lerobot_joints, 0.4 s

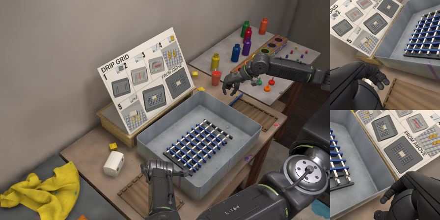R joints 32 52 -38 98 59 -56 1, 548 -255 140, 2 3 -100, 88 48 3, 6, tips 12 26 104, 13 53 106, 5 36 63, -9 34 55, -18 33 50. L joints 98 79 -124 119 64 -31 22, 449 293 162, 0 0 -100, -87 49 0, 44, tips 12 -11 104, 20 -67 105, 5 -68 105, -8 -34 55, -18 -33 50. Torso joints 803. Base. Camera 14 691 1060, 50 -51 -70, -71 -70 0
{"right_j1.pos": 32.2, "right_j2.pos": 51.9, "right_j3.pos": -38.0, "right_j4.pos": 98.5, "right_j5.pos": 59.2, "right_j6.pos": -56.0, "right_j7.pos": 1.0, "right_grip.pos": 8, "right_thumb_x.pos": 12.4, "right_thumb_y.pos": 26.0, "right_thumb_z.pos": 104.4, "right_index_x.pos": 13.0, "right_index_y.pos": 53.0, "right_index_z.pos": 105.6, "right_middle_x.pos": 5.2, "right_middle_y.pos": 36.5, "right_middle_z.pos": 62.6, "right_ring_x.pos": -8.8, "right_ring_y.pos": 34.3, "right_ring_z.pos": 55.5, "right_little_x.pos": -18.4, "right_little_y.pos": 33.3, "right_little_z.pos": 50.0, "left_j1.pos": 98.1, "left_j2.pos": 79.4, "left_j3.pos": -123.6, "left_j4.pos": 119.2, "left_j5.pos": 63.8, "left_j6.pos": -31.3, "left_j7.pos": 22.1, "left_grip.pos": 55, "left_thumb_x.pos": 12.4, "left_thumb_y.pos": -11.0, "left_thumb_z.pos": 104.5, "left_index_x.pos": 20.1, "left_index_y.pos": -67.4, "left_index_z.pos": 105.2, "left_middle_x.pos": 4.9, "left_middle_y.pos": -68.0, "left_middle_z.pos": 105.3, "left_ring_x.pos": -8.0, "left_ring_y.pos": -34.1, "left_ring_z.pos": 55.3, "left_little_x.pos": -17.6, "left_little_y.pos": -32.5, "left_little_z.pos": 50.1, "t1.pos": 803.0, "forward.pos": 0.0, "left.pos": 0.0, "turn_left.pos": 0.0}

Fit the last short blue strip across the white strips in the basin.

{"right_j1.pos": 27.0, "right_j2.pos": 51.0, "right_j3.pos": -35.9, "right_j4.pos": 90.1, "right_j5.pos": 47.3, "right_j6.pos": -51.1, "right_j7.pos": 14.9, "right_grip.pos": 7, "right_thumb_x.pos": 12.4, "right_thumb_y.pos": 26.2, "right_thumb_z.pos": 104.3, "right_index_x.pos": 13.0, "right_index_y.pos": 52.9, "right_index_z.pos": 105.6, "right_middle_x.pos": 4.8, "right_middle_y.pos": 35.8, "right_middle_z.pos": 62.2, "right_ring_x.pos": -8.8, "right_ring_y.pos": 34.3, "right_ring_z.pos": 55.4, "right_little_x.pos": -18.1, "right_little_y.pos": 33.3, "right_little_z.pos": 50.1, "left_j1.pos": 98.1, "left_j2.pos": 79.4, "left_j3.pos": -123.6, "left_j4.pos": 119.2, "left_j5.pos": 63.8, "left_j6.pos": -31.4, "left_j7.pos": 22.1, "left_grip.pos": 55, "left_thumb_x.pos": 12.4, "left_thumb_y.pos": -11.1, "left_thumb_z.pos": 104.5, "left_index_x.pos": 20.1, "left_index_y.pos": -67.5, "left_index_z.pos": 105.2, "left_middle_x.pos": 4.9, "left_middle_y.pos": -68.0, "left_middle_z.pos": 105.3, "left_ring_x.pos": -8.0, "left_ring_y.pos": -34.2, "left_ring_z.pos": 54.9, "left_little_x.pos": -17.8, "left_little_y.pos": -33.0, "left_little_z.pos": 49.7, "t1.pos": 802.9, "forward.pos": 0.0, "left.pos": -0.1, "turn_left.pos": 0.0}
